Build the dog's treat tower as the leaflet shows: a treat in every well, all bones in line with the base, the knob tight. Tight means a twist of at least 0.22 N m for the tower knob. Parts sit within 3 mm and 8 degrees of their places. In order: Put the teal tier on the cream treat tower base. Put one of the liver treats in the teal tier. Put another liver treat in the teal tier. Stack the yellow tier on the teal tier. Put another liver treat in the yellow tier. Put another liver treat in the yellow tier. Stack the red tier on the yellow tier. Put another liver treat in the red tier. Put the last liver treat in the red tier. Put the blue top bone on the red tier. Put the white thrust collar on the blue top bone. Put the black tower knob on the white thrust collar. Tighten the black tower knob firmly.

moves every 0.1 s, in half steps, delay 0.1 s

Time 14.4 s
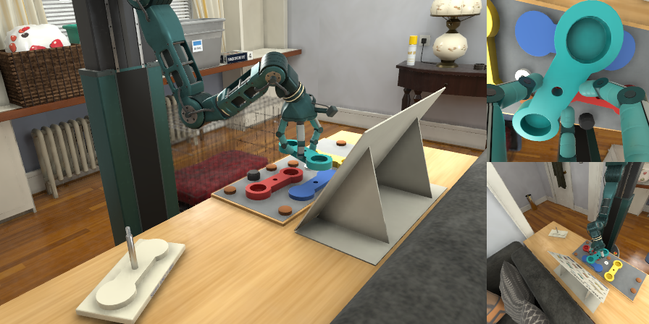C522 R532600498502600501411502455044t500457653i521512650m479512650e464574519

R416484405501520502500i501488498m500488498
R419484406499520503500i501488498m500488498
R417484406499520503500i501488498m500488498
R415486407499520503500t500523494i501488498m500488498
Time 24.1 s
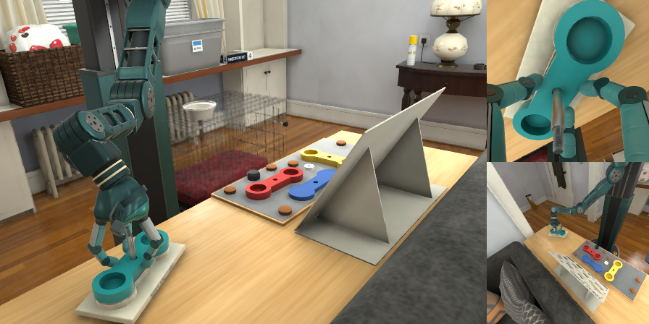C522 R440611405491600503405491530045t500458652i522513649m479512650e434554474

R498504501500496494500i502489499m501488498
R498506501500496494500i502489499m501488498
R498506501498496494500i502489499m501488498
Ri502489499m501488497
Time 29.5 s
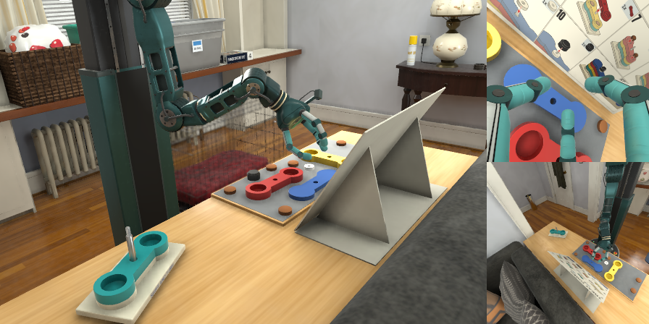C522 R548597499553565446445478419049t500467653i528516652m472516653e446579532

R582518596499474503500
R583518594497474503500
R583516594496474506500
R584516595493476505500
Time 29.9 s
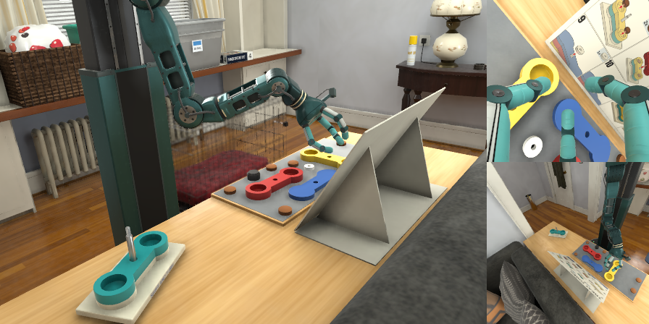C522 R565601520561565455462474411049t500467653i528516652m472516653e458577533

R582516596493476505500
R578514598491474504500
R571512594491476504500
R563514587493478503500
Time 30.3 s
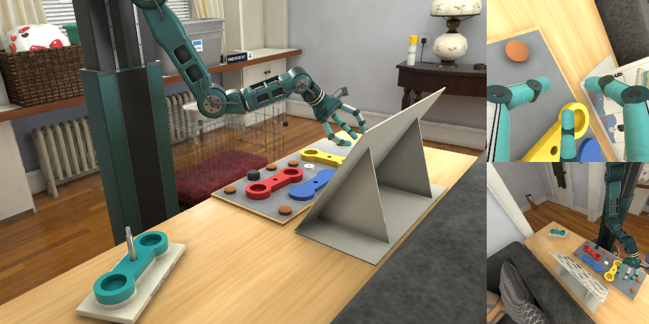C522 R583604541566565462479467408049t500467653i528516652m472516653e474571538

R549516569494482502500
R531520546494488502500
R516518524
R506510509500498500500
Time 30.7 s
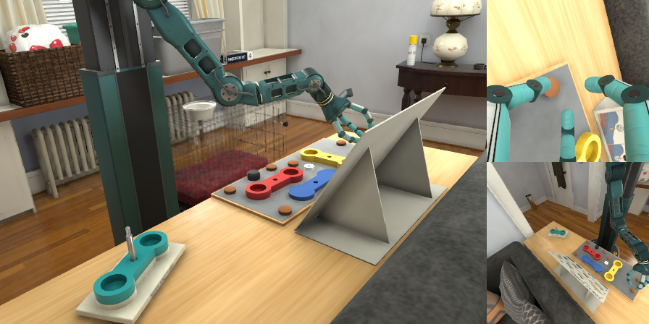C522 R592608554569564465490461408049t500467653i528516652m472516653e485565544

hold
hold
hold
hold
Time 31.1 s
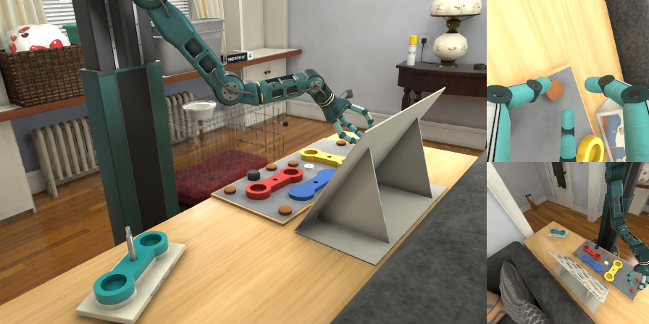C522 R592609555569564466490462408049t500467653i528516652m472516653e486564544

R512510493
R524522486
R523528488
R513526495
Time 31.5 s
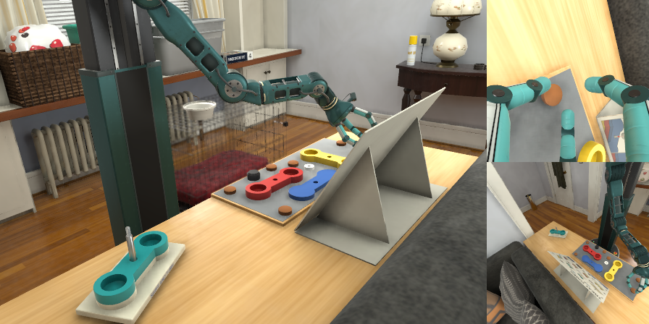C522 R595612553569564466490462408049t500467653i528516652m472516653e489562544

R505524496
R501518497t500503500i498499500m502499500
R500512500t500503499i497498499m504498499
R500508500t500507498i492495497m508495497
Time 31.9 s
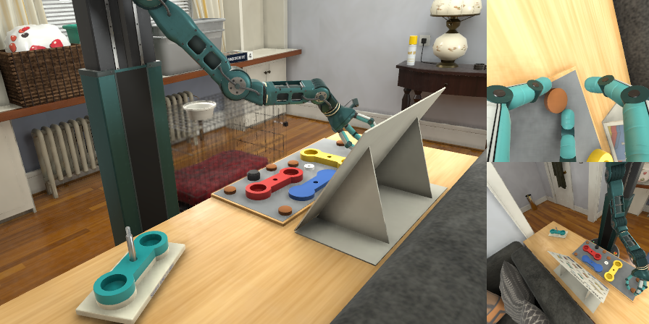C522 R597616552569564466490462408046t500469653i528516652m473516652e491560544

Rt500509497i488493496m512493496
R499506498
Rt500507498
Rt500507498i497498499
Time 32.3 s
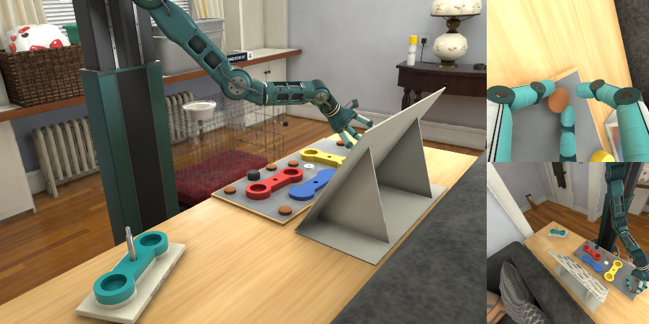C522 R597617553569564466490462408030t500473651i517510649m479512651e491560544

hold
hold
R498478496
R493452488
R475446460500502500500t500507498i501500501m505496498
